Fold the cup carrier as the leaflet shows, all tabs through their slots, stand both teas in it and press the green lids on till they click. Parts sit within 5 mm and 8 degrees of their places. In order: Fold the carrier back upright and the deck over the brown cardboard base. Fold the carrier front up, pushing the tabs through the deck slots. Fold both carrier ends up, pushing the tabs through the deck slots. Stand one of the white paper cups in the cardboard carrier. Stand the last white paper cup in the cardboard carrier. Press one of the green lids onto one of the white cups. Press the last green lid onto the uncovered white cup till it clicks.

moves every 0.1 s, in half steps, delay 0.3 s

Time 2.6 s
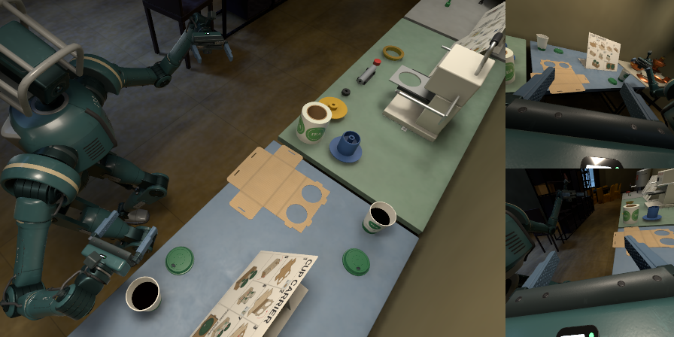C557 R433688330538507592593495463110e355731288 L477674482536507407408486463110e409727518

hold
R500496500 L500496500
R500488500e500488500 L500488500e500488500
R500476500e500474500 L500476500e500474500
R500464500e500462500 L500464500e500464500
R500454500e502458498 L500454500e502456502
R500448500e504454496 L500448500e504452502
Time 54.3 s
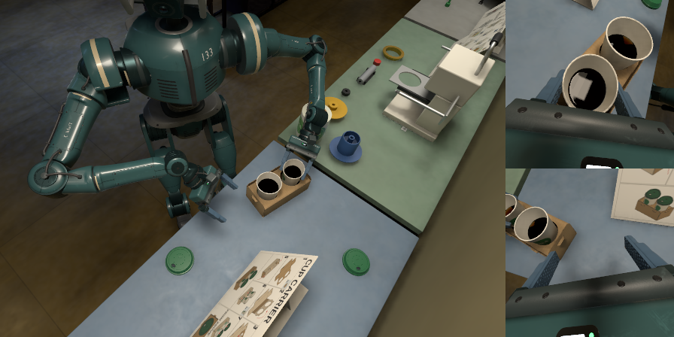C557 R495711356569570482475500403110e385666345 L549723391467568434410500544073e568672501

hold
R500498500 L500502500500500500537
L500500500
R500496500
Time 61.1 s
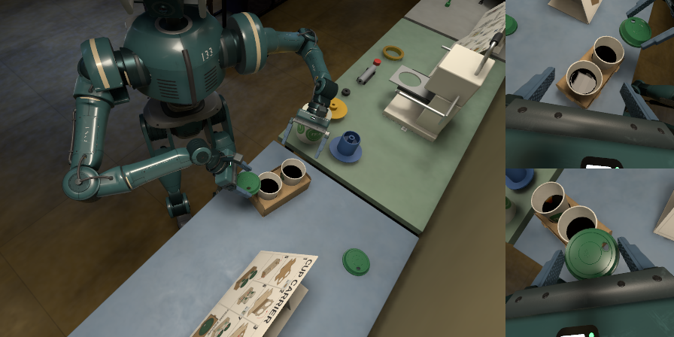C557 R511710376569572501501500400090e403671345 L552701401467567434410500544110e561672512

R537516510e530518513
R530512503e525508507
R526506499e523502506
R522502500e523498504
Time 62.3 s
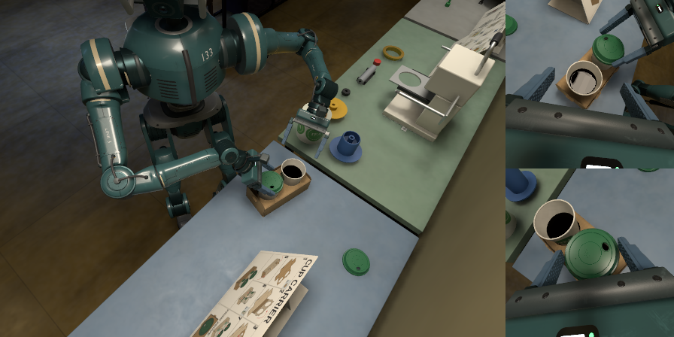C557 R530716381569572500500500400090e423676350 L552701401467567434410500544110e561672512

R498536500
R498538500
hold
R498526500
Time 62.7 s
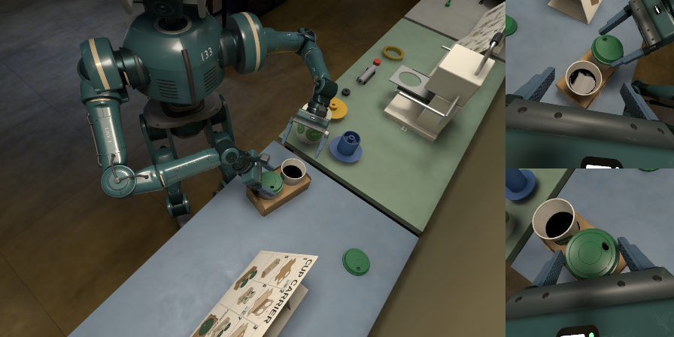C557 R530716381570571500501499400090e422676351 L552700401467567434410500544110e561672512

R500508500
R500500500
hold
hold
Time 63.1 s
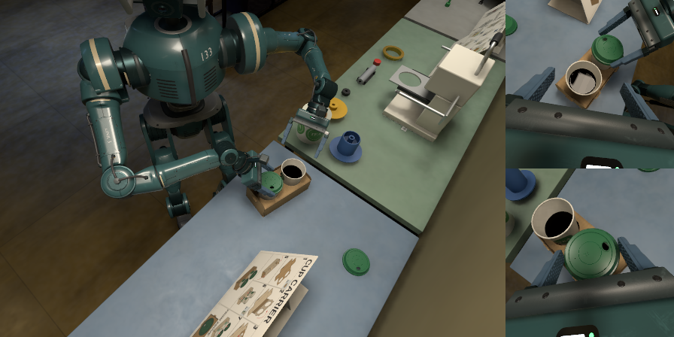C557 R530717381571571500501499400090e422677351 L552701401467567434410500544110e561672512

hold
hold
R498498502502500500520
L500498500
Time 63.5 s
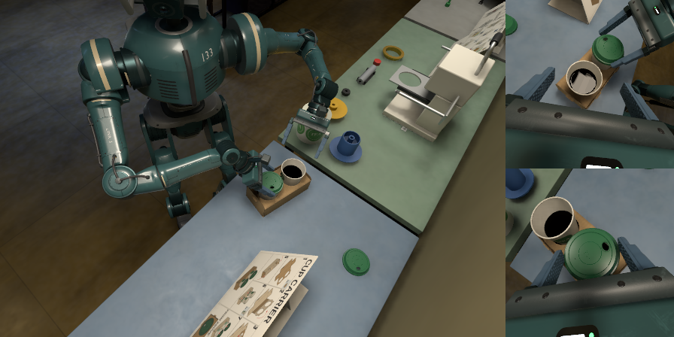C557 R530717381569573500501499400090e423676351 L552701401467567434410500544110e561672512

R500496500 L500496500
hold
R500496500 L500498500
R500496500 L502498498
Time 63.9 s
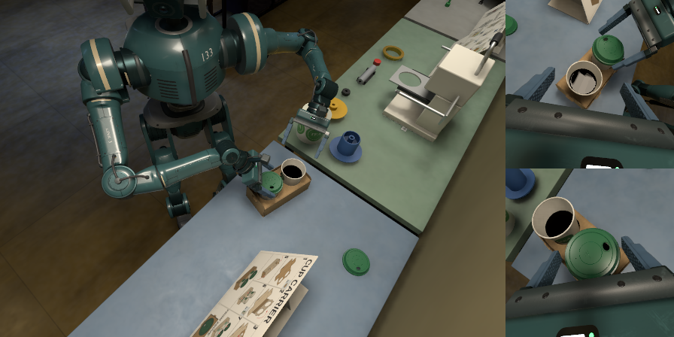C557 R530717381569572501501500400105e423676350 L552700401467567434410500544110e561672512

R496484498 L505506487496500500500
R490470499 L509514473492500503500
R473458495 L513516458489500505500e523492475
R456454489 L519516450487500508500
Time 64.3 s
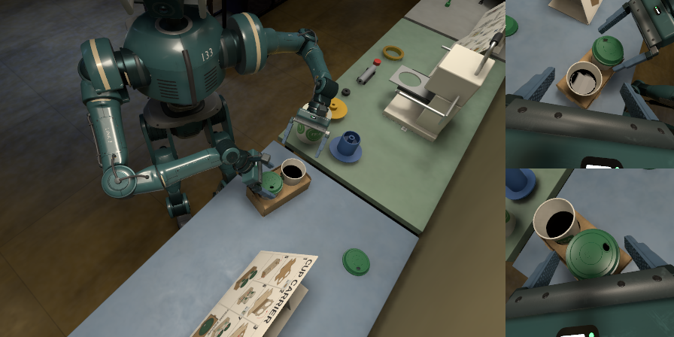C557 R530716381569573501501500400110e423676350 L552700401467567434410500544110e561672511

R440462483e445472478 L520516445487500508500
R431472479e431474479 L520514445485500508500
R434480481 L521514451487500506500
R444484484 L517512458489500505500
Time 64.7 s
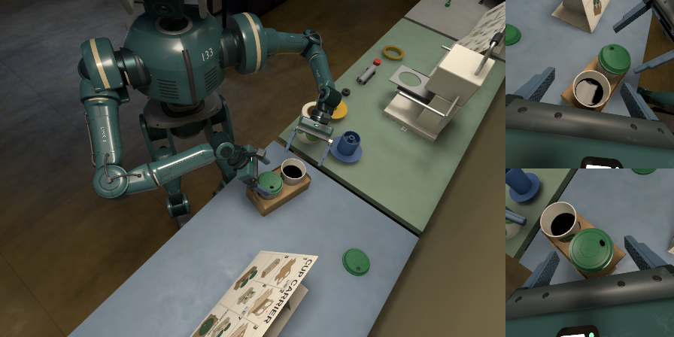C557 R523707379569573501501500400110e415671346 L555703392464560429411500545110e567670505

R456490487 L512508466491500505500
R469492489 L509506475492498505500
R483496494 L505504487
L502502496498500500500
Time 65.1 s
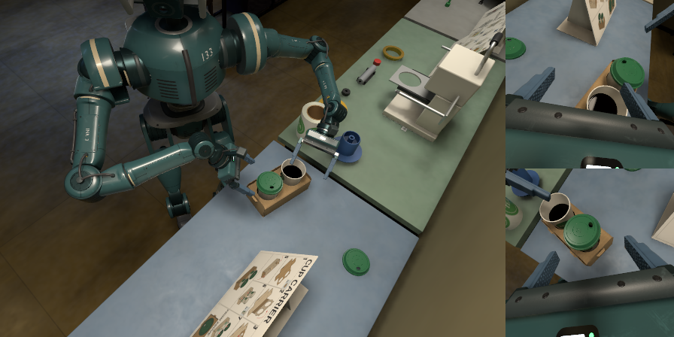C557 R510703375569573501501500400110e402667344 L559706382461552424411500545110e570673497

hold
hold
L515506488502494500500
L533514474504486498500
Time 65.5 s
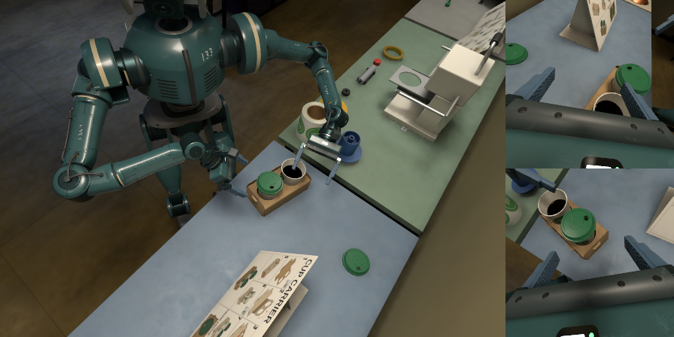C557 R506702374569573501501500400110e400667344 L560706379461549422411500545110e570675496

R500500500 L554522458504478498500
L567528448504474498500
L574530441506470497500
L581532437508468497500
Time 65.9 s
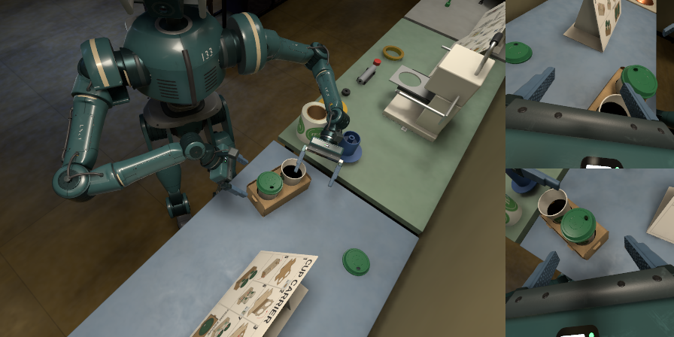C557 R506702374569573501501500400110e400667344 L564708377465550421409500541110e571675494

L581534435508466499500
L579534431506466499500
L568534424506464499500
L559532415508464499500
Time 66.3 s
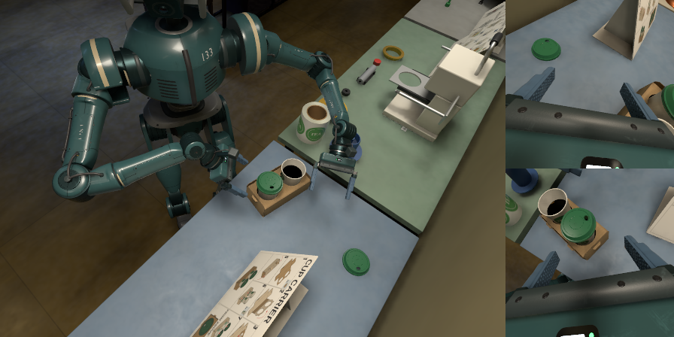C557 R506702374569573501501500400110e400667344 L579714365482554418402500521110e573679484

L544528409508464499500
L534526406508464499500
L524526407508466499500
L520528411506468501500
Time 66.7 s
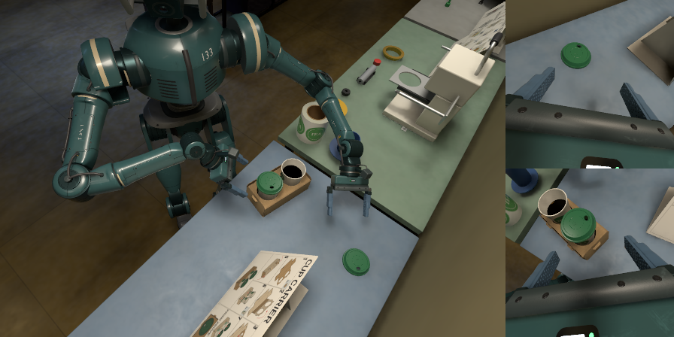C557 R506702374569573501501500400110e400667344 L594721349503558419400499496110e571687466

L516534428506472501500
L514538448504476502500
L512536466504480500500
L508532481504486500500
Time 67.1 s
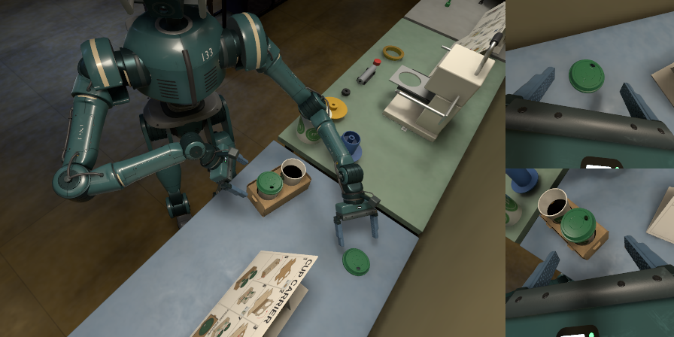C557 R506702374569573501501500400110e400667344 L600726329521562425404500473110e564691442

L503522492502492500500
hold
hold
hold
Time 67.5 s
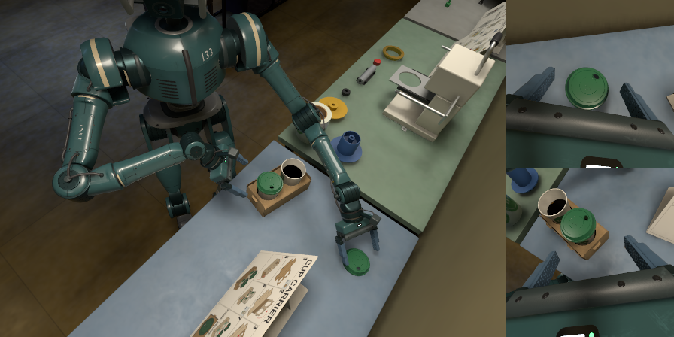C557 R506702374569573501501500400110e400667344 L603733321531564430409500459110e558691429

L501518492
L500534486
L499538488
L500530496
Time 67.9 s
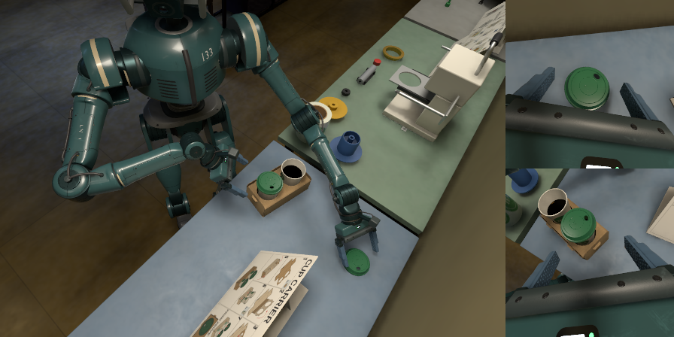C557 R506702374569573501501500400110e400667344 L603735321532564431409500458110e557691429

L500520500
hold
hold
hold
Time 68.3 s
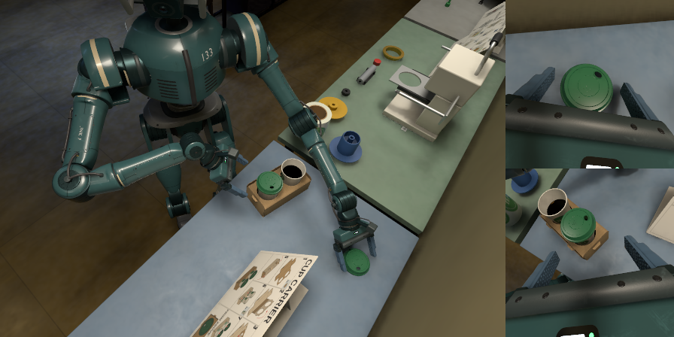C557 R506702374569573501501500400110e400667344 L603742319532565431409500458110e555691424

L502500502500500500470
hold
L500500500
hold
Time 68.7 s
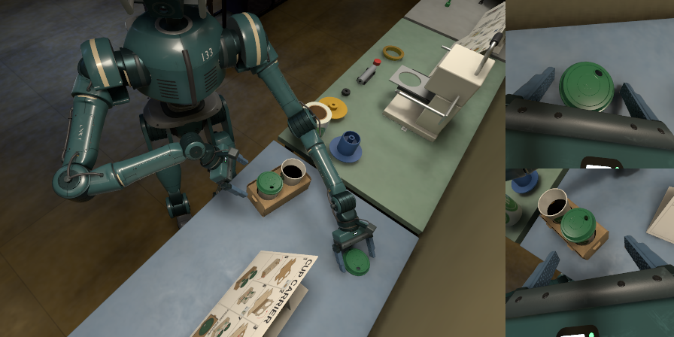C557 R506702374569573501501500400110e400667344 L603743319532565431409500458110e554691424

hold
hold
L500488502
L498468504
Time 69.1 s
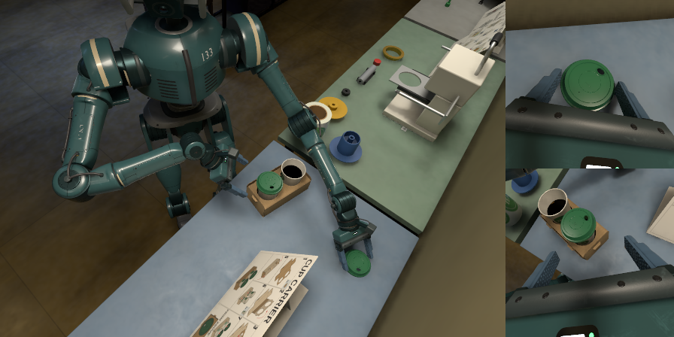C557 R506702374569573501501500400110e400667344 L603743319532565431409500458090e554691424

L497446508
L496428515
L495420529500508502500
L494424553500518502500
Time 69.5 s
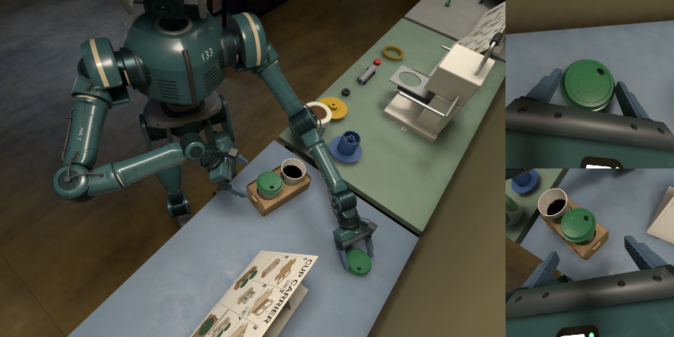C557 R506702374569573501501500400110e400667344 L603739319532564431409500458090e556691425

L492438573500528500500e546496591
L489456586500534500500
L490466594500538502500
L491472596500538502500
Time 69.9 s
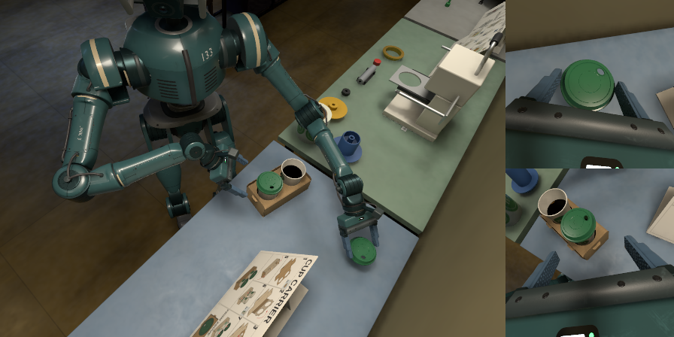C557 R506702374569573501501500400110e400667344 L602724326528565429407500463090e563690436

L490474594500538500500
L488476592500538500500
L482476593498538502500
L474480587498538502500
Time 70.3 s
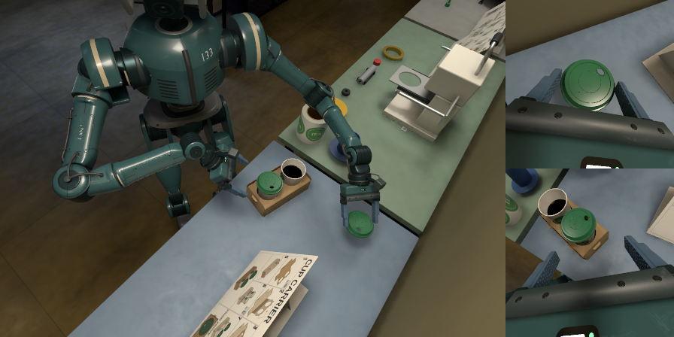C557 R506702374569573501501500400110e400667344 L599715347507565424400500491090e573684463

L459484581500538500500e504468568
L444490575500538500500
L431496568500536502500
L426498561500536502500
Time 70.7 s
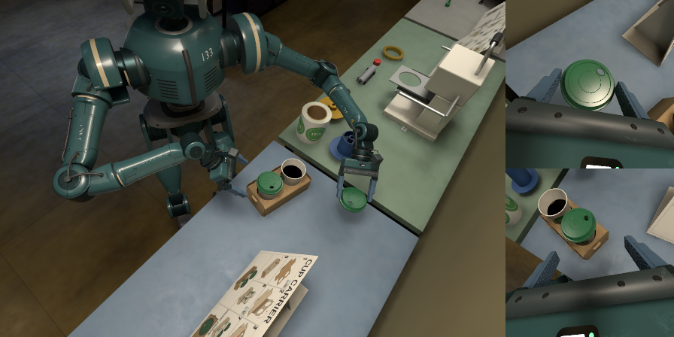C557 R506702374569573501501500400110e400667344 L595711364489564424401500515090e576678476

L428500554500534500500
L437500545500528500500
L448500538500522502500
L461500528500518502500
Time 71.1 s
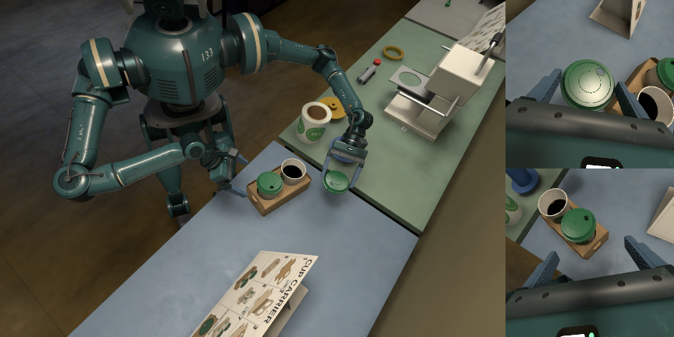C557 R506702374569573501501500400110e400667344 L581709378470565430408500540090e575671488

L476502519500512502500
L489502507
hold
L500500500
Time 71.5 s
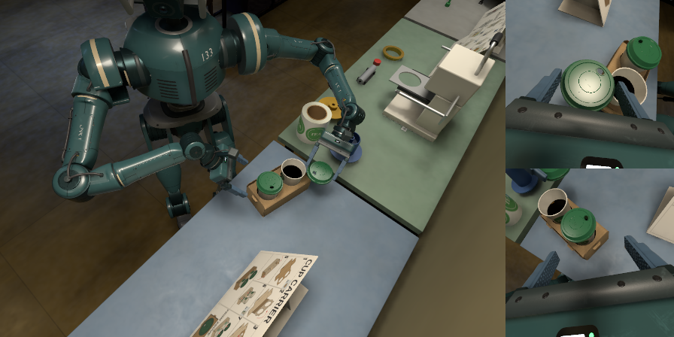C557 R506702374569573501501500400110e400667344 L570709386458565437417500555090e574669494

hold
hold
L483504514496500500500
L465506528492500503500
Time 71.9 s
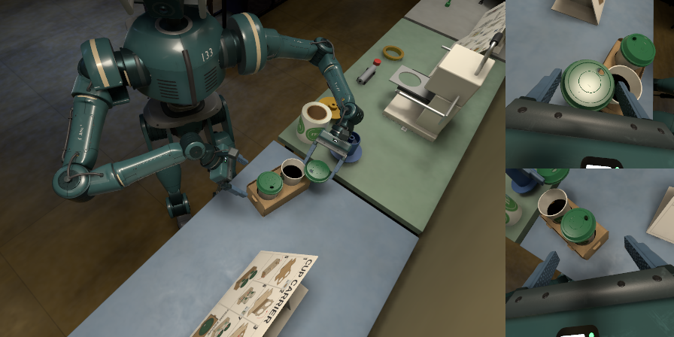C557 R506702374569573501501500400110e400667344 L568709387456565438418500557090e573669494

L450510540491500507500
L446510542491500507500
L450508540493500507500
L459506531494500505500
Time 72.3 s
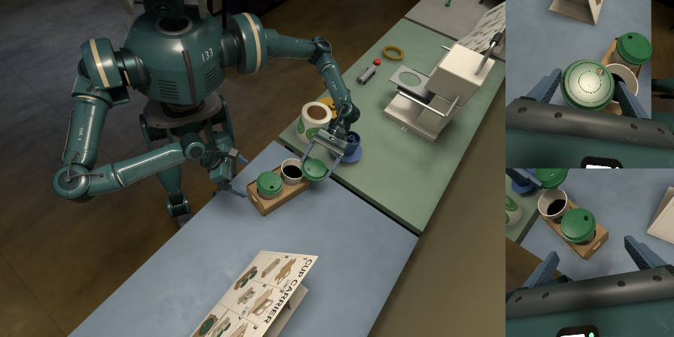C557 R506702374569573501501500400110e400667344 L565710390456563436418500557090e571671498

L469510509
L479514488
L483512478
L485504477
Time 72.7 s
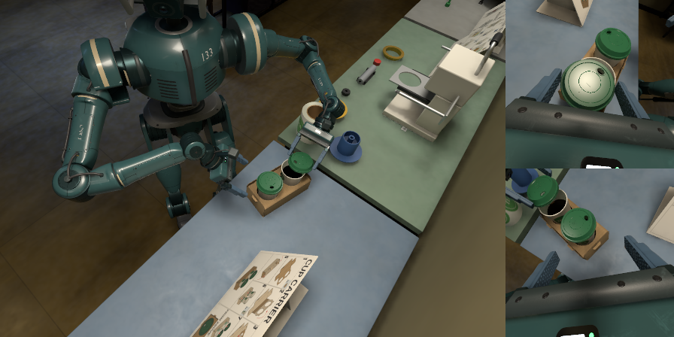C557 R506702374569573501501500400110e400667344 L555712398453557432418500557090e561677508

L488502483502500498500
L491502489506500497500
L495506492509500493500
L498510496513500491500
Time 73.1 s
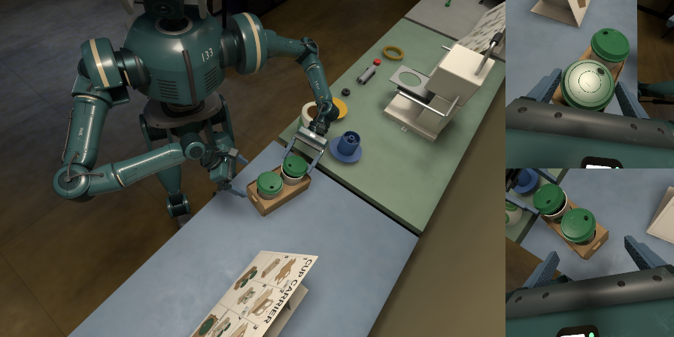C557 R506702374569573501501500400110e400667344 L550714394453556432418500557090e562678506

L498512498509500493500
L498512498
L500516500
L500520500
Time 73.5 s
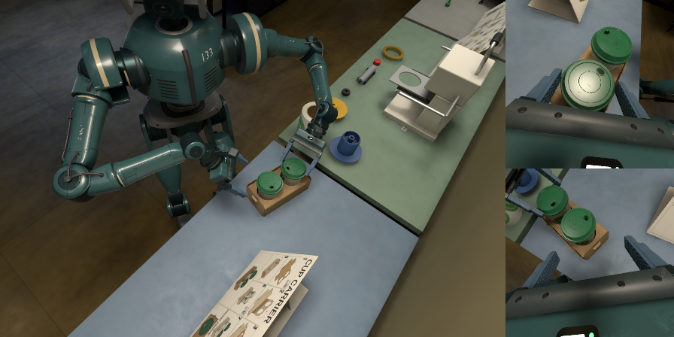C557 R506702374569573501501500400110e400667344 L549715393456563436418500557090e567674503

L500524500
L500526498
L500526498504500500500
L500524500
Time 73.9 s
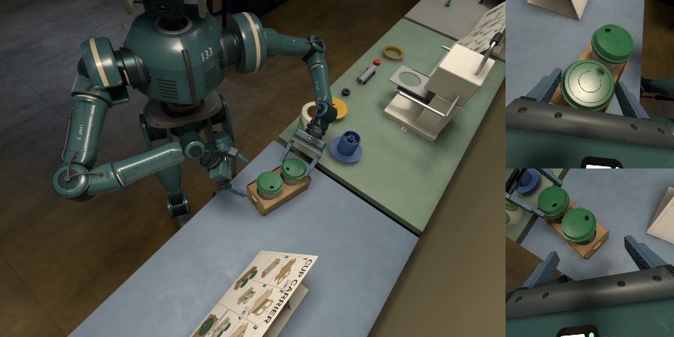C557 R506702375569573501501500400110e400667344 L549716393456563436418501557090e567673502

L500514500
L498504500
L498500500
hold
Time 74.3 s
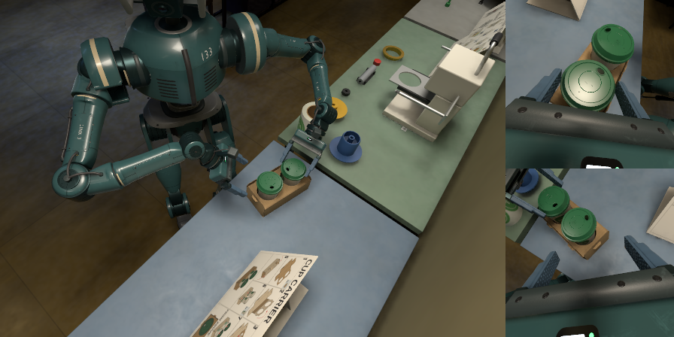C557 R506702375569573501501500400110e400667344 L549716393456563436418501557090e567673502

hold
hold
L500500500502500500520
L500498500
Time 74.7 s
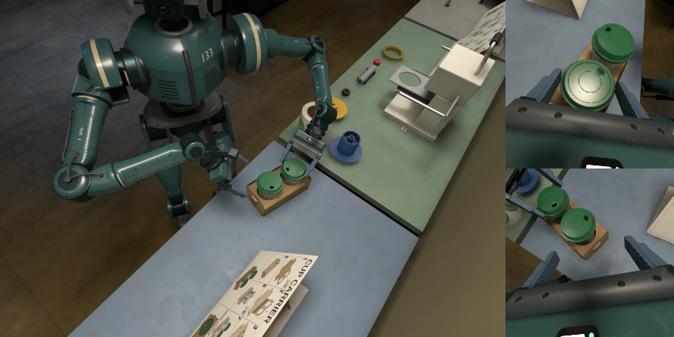C557 R506702374569573501501500400110e400667344 L549716392457564437418501557090e568673502

hold
L500496500
hold
L500494500
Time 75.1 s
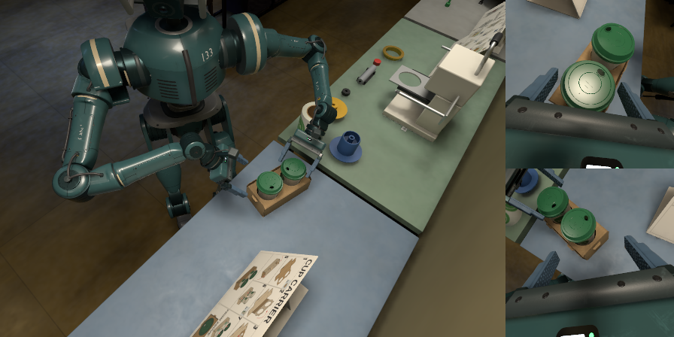C557 R506702374569573501501500400110e400667344 L549716393457565437418500557105e568672502

L504480504
L507462507
L513438509
L521422508
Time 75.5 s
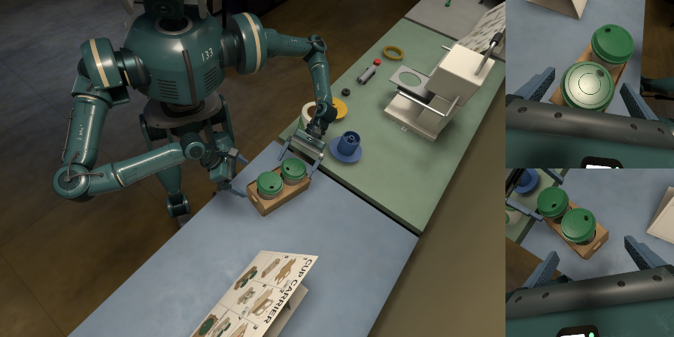C557 R506702374569573501501500400110e400667344 L549715393457565437418500557110e568672502

L525420505
L525428503
L518442502
L514458500
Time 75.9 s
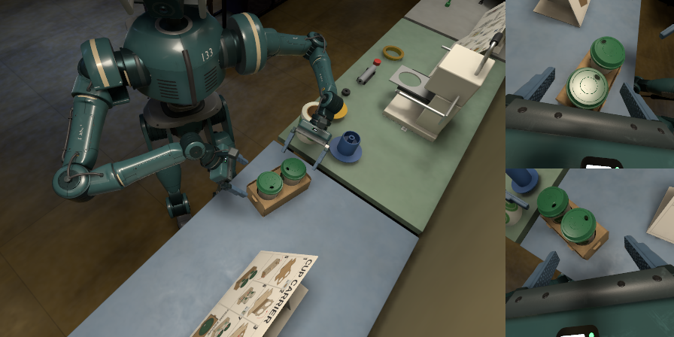C557 R506702374569573501501500400110e400667344 L552703394457565437418500557110e568670504

L508478499
hold
hold
L500500500
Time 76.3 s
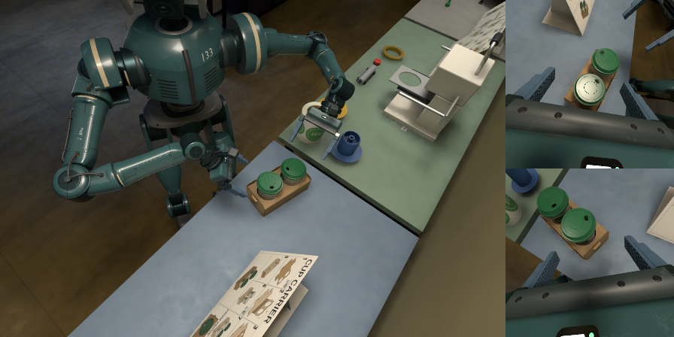C557 R506702374569573501501500400110e400667344 L556690395457565437418500557110e569669503

hold
hold
hold
hold
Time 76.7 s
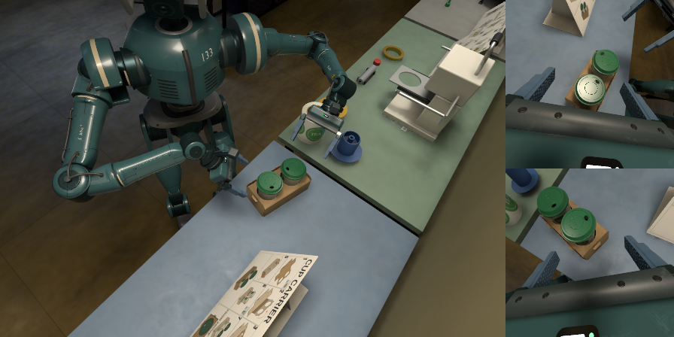C557 R506702374569573501501500400110e400667344 L556689395457565437418500557110e569668502

hold
hold
hold
hold
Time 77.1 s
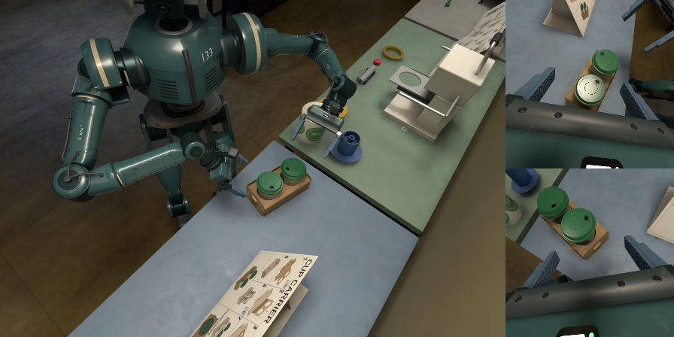C557 R506702374569573501501500400110e400667344 L556689395457565437418500557110e569668502

hold
hold
hold
hold
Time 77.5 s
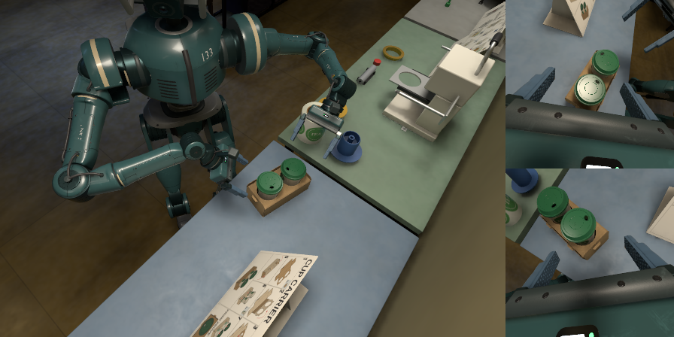C557 R506702374569573501501500400110e400667344 L556689395457565437418500557110e569668502

hold
hold
hold
hold
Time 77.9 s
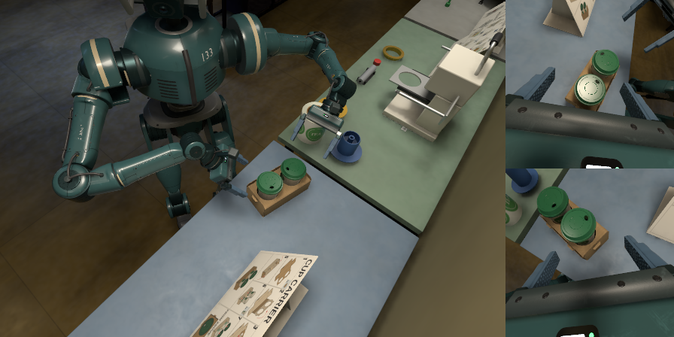C557 R506702374569573501501500400110e400667344 L556689395457565437418500557110e569668502

done
